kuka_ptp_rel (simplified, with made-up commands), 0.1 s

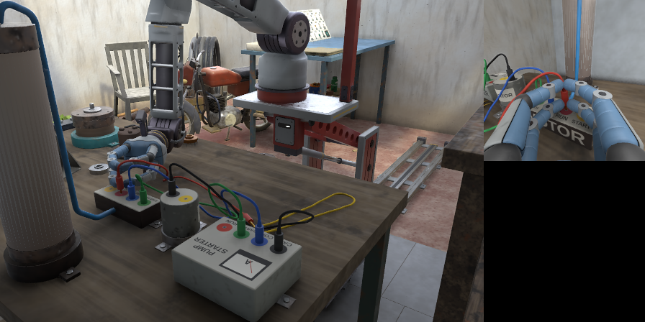R joints 5 61 113 147 84 -86, 965 72 73, 89 46 -2, 46 -89 -3, 0, tips 18 -8 146, 18 6 146, -18 11 145, -18 -8 145. Torso joints 421. Camera 1405 703 395, -73 -57 -38, -61 80 -1

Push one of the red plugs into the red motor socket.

PTP_REL {A1 -0.02, A2 -0.17, A3 -0.05, A4 0.01, A5 -0.18, A6 0.11}
GRIP(14.6)
SET_thumb({thumb_x 0.0, thumb_y -1.3, thumb_z 0.0})
SET_index({index_x 0.0, index_y 1.6, index_z 0.7})
SET_middle({middle_x 0.0, middle_y 1.2, middle_z 0.8})
SET_ring({ring_x 0.0, ring_y -1.5, ring_z 0.0})
